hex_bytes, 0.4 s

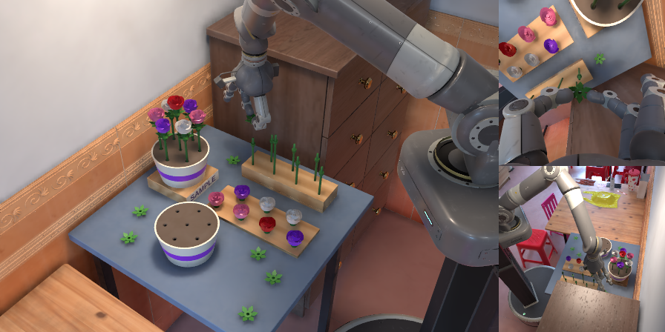R 7 849 1184, -2 100 4, -37 -4 93, 21, tips 0 -26 157, 30 108 169, 0 18 159, -30 108 169. Base. Camera 1827, 0 65 76, 100 0 0

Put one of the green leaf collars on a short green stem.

8027FC868800800800F57800800800800800800800800800800800800800800800
